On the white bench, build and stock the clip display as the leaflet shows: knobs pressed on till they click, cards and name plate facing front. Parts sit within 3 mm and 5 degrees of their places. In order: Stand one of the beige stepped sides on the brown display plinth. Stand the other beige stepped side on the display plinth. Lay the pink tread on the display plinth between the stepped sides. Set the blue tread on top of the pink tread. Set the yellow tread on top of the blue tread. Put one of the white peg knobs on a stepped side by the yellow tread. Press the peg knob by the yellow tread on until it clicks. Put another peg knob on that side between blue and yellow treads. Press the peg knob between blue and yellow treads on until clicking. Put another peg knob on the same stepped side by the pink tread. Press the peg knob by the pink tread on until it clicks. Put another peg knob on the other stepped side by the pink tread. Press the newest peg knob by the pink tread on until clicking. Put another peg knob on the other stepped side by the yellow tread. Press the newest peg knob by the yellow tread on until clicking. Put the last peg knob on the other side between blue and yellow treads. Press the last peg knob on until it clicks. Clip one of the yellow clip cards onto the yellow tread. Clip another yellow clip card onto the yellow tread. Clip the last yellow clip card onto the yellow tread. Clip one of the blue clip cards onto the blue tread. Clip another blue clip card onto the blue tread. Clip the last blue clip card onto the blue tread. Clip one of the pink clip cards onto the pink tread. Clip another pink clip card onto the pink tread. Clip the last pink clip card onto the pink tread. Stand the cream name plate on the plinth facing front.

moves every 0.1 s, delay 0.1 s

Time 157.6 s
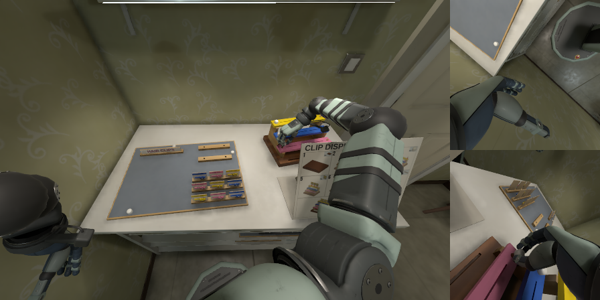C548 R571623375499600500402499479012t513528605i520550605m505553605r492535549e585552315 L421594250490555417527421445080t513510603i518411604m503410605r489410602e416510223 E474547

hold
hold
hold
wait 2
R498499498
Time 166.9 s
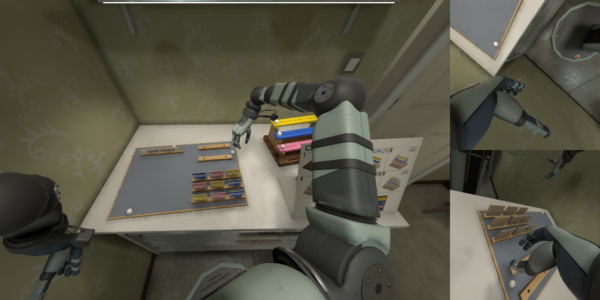C547 R513612362509599492420502440031t513518604i520561605m505561605r492534555e553539321 L422594250490555417527421445080t513510603i518411604m503410605r489410602e416510223 E474547

R449502481498494499500
R449502480499496499500
R450503479
R451505477
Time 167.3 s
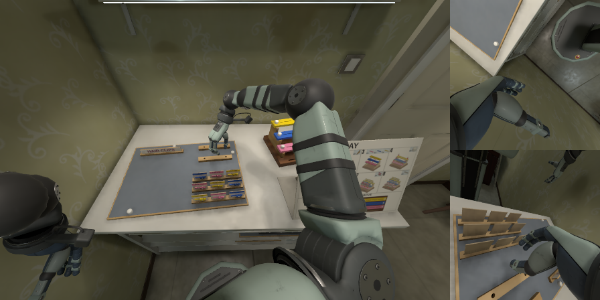C548 R491613354512599490425503433031t513518604i520561605m505561605r492534555e541540321 L422594250490555417527421445080t513510603i518411604m503410605r489410602e416510223 E474547

R452506476500502501500e479507501
R453506476501505501500e481506500
R454507474502506501500e480505498
R455508472502508502500
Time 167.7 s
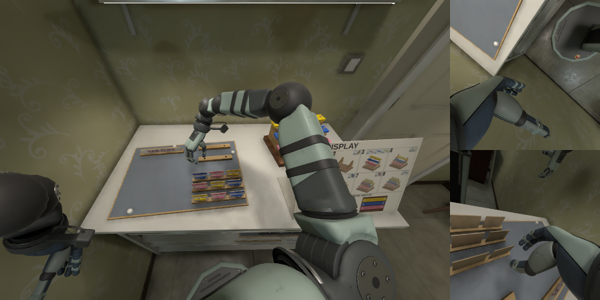C547 R469616343511599490422503437031t513518604i520561605m505561605r492534555e532542321 L422594250490555417527421445080t513510603i518411604m503410605r489410602e417510223 E474547

R456508472502510502500
R456509471502511502500
R457510470503512502500
R458510470503513503500
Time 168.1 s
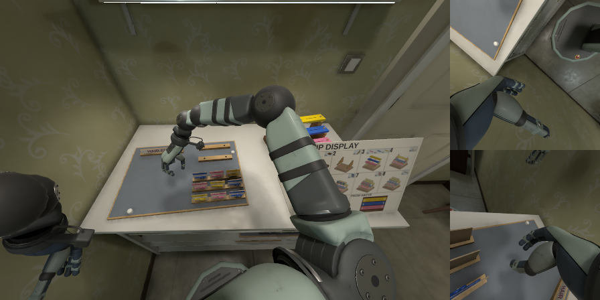C547 R449620331508599492414503450031t513518604i520561605m505561605r492534555e523543319 L422594250490555417527421445080t513510603i518411604m503410605r489410602e417510223 E474547

R458510469503513503500
R457510469503512502500
R457510470503512503500
R458510470503513503500
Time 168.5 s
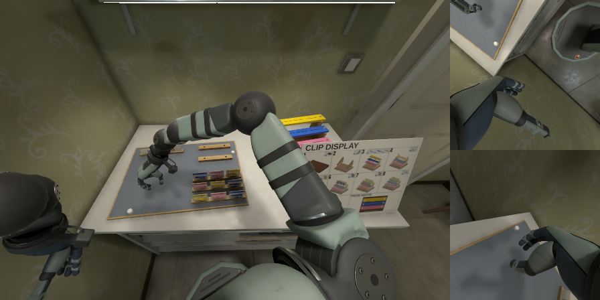C547 R429625318504600495405502468031t513518604i520561605m505561605r492534555e511545314 L422594250490555417527421445080t513510603i518411604m503410605r489410602e417510223 E474547

R459510470503513502500
R462511473503512502500
R468514477503510502500
R482517486
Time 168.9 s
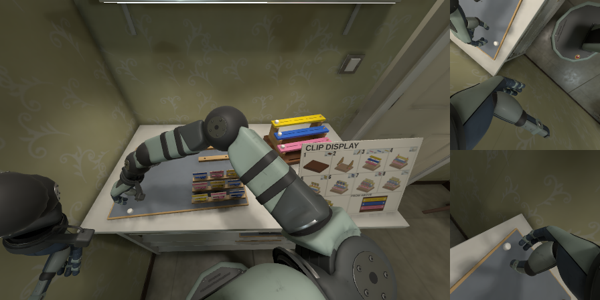C547 R411630306500600499401500486031t513518604i520561605m505561605r492534555e497550305 L422594250490555417527421445080t513510603i518411604m503410605r489410602e417510223 E474547

R495517495
R501511500500500501500
hold
hold
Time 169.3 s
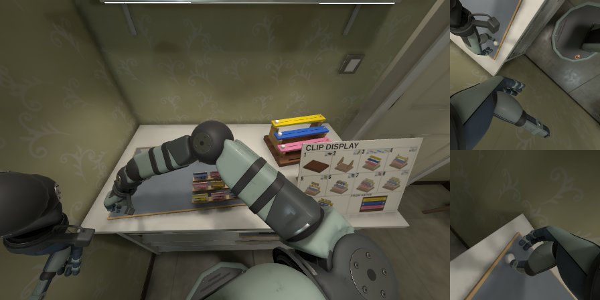C547 R408636304499600499401499489031t513518604i520561605m505561605r492534555e495554305 L422594250490555417527421445080t513510603i518411604m503410605r489410602e417510223 E474547

hold
hold
R502499500
hold
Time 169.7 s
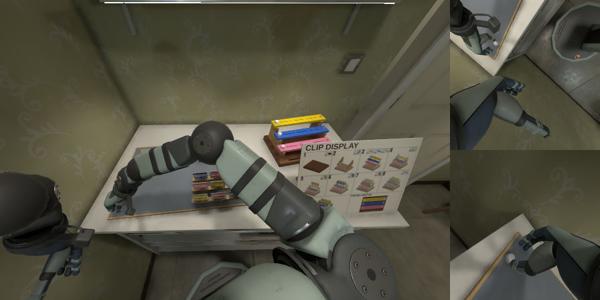C547 R408636304499600500401499489031t513518604i520561605m505561605r492534555e495554305 L422594250490555417527421445080t513510603i518411604m503410605r489410602e417510223 E474547

hold
hold
hold
R502499500e501504503
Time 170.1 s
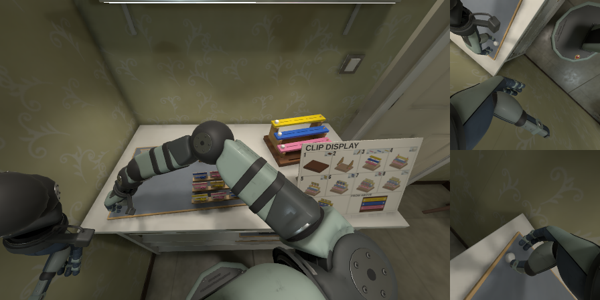C547 R408636304499600500401499489031t513518604i520561605m505561605r492534555e495554305 L422594250490555417527421445080t513510603i518411604m503410605r489410602e417510223 E474547

R503499500
hold
hold
hold
R502507500500501500500
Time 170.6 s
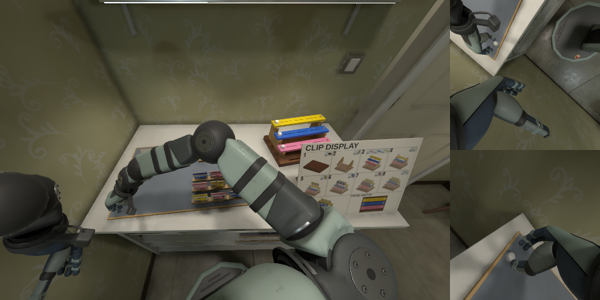C547 R409636304499600500401499489031t513518604i520561605m505561605r492534555e495554306 L422594250490555417527421445080t513510603i518411604m503410605r489410602e417510223 E474547

R503515500
R503516499
R502512499
R502507499
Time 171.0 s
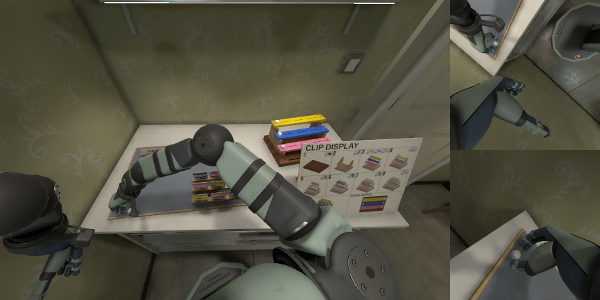C547 R409642304499600499401499490031t513518604i520561605m505561605r492534555e495558306 L422594250490555417527421445080t513510603i518411604m503410605r489410602e417510223 E474547

hold
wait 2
R501499500
hold
hold
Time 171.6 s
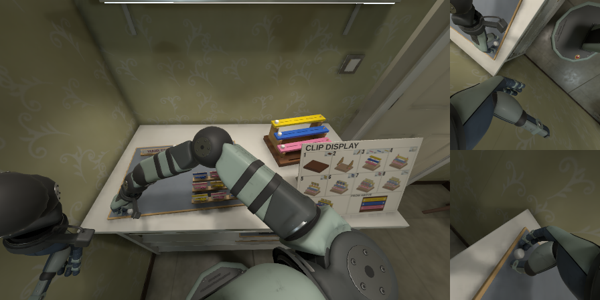C547 R409643304499600500401499490031t513518604i520561605m505561605r492534555e494559306 L422594250490555417527421445080t513510603i518411604m503410605r489410602e417510223 E474547

Rt500502500i500498500m500498500
Rt500505500i500495500m500495500
Ri500495500m500495500
Rt500504500i500494500m500495500
Rt500504500i500494500m500495500
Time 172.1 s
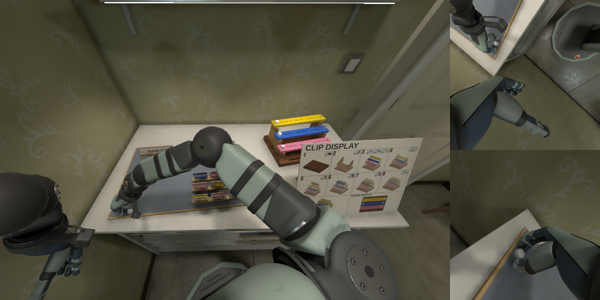C547 R409643304499600500401499490021t513522604i520556605m505556605r492534555e494559306 L422594250490555417527421445080t513510603i518411604m503410605r489410602e417510223 E474547

Rt500504500i500494500m500495500
Rt500504500i500494500m500495500
Rt500504500i499494500m500494500
Rt500499500i499494500m500500499
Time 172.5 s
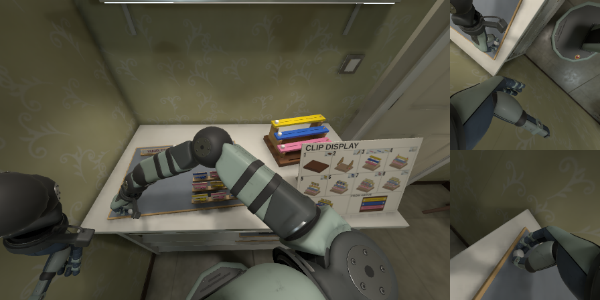C547 R409643304499600500401499490013t513524605i520549606m505552606r492534555e494559306 L422594250490555417527421445080t513510603i518411604m503410605r489410602e417510223 E474547

Rt500504499i499498499m500498499
Rt500510497i499497498m500497498r500500498
Rt500509498i500499499
Ri500497499m500496499r500500497
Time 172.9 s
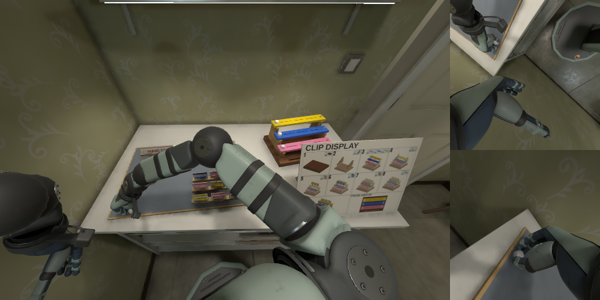C547 R409643304499600500401499490012t513525604i520549605m505551605r492534554e494559306 L422594250490555417527421445080t513510603i518411604m503410605r489410602e417510223 E474547

hold
Rr500500498
Ri499497499r500500498
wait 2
R502498499t501508498r500501498
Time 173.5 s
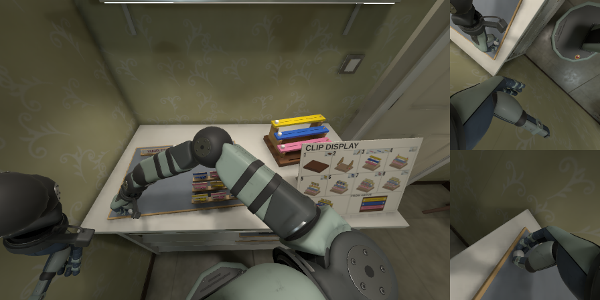C547 R409643304499600500401499490012t513525605i520548606m505551606r492534551e494559306 L422594250490555417527421445080t513510603i518411604m503410605r489410602e417510223 E474547

R502490500m500495498
R503481501
R514477503r500501499
R527478507
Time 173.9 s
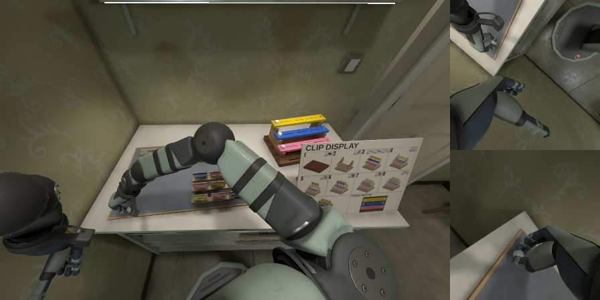C547 R412637305499600500401499489012t513525605i520548606m505551606r492535549e498553307 L422594250490555417527421445080t513510603i518411604m503410605r489410602e417510224 E474547

R538480510
R545483512
R547484513e540481517
R547485513t500509498
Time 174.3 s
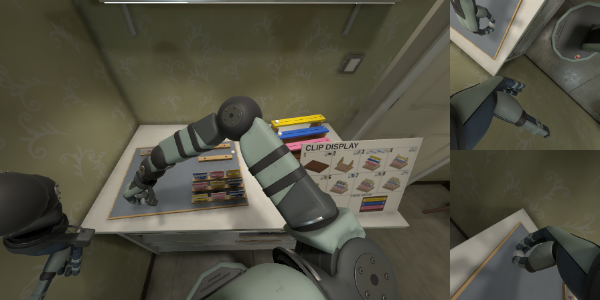C547 R429629310499600500401499490012t513525605i520548606m505551606r492536548e513542314 L422594250490555417527421445080t513510603i518411604m503410605r489410602e417510223 E474547

R547485513i499496499
R546485513r500500499
R544486512
R538487510t501510497r500501499
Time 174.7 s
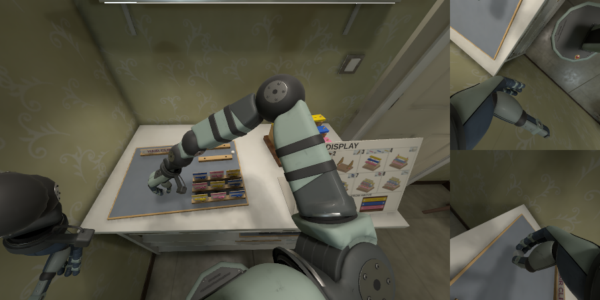C547 R449623316499600500401499490012t513525605i520548606m505551606r492536548e532535317 L422594250490555417527421445080t513510603i518411604m503410605r489410602e417510223 E474547

R529490507t500507498i499498499
R520494505r500500501
R510497502
Ri500497499m500496498
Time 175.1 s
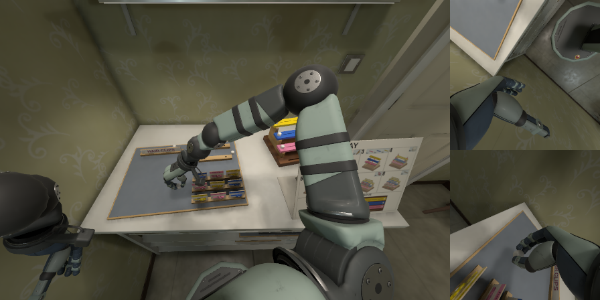C547 R458620318499600500401499489012t513525605i520549606m505551606r492536548e541532317 L422594250490555417527421445080t513510603i518411604m503410605r489410602e416510223 E474547

hold
hold
hold
hold
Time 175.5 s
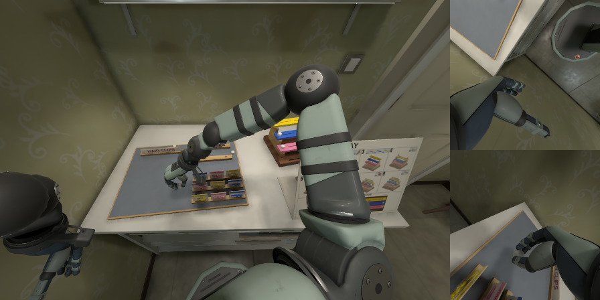C547 R458620318499600500401499489012t513525605i520549606m506551605r492536548e541532317 L422594250490555417527421445080t513510603i518411604m503410605r489410602e417510223 E474547

R501497500 L501498499
R500492500e501496502 L501492499e500493502
R500485499e500488502 L501485499e500485502
R501479499e500481501 L501479499e501480501
R501474499e501478499 L501474499e503478499
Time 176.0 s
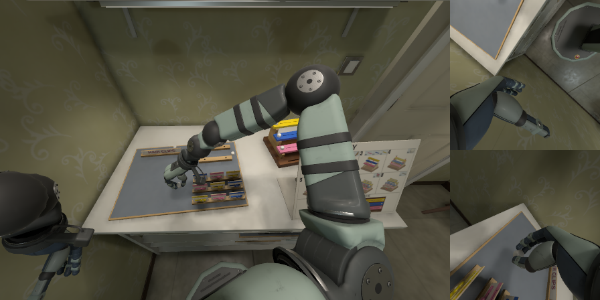C547 R458619318499600500401499489012t513525605i520549606m506551605r492536548e541531317 L422594250490555417527421445080t513510603i518411604m503410605r489410602e417508223 E474547

R501475499e500479499 L501475499e502479500
R501479499e499481500 L501479499e500480502
R501480499e499481501 L500480499e500480502
R500479499e499480501 L500479499e500480502
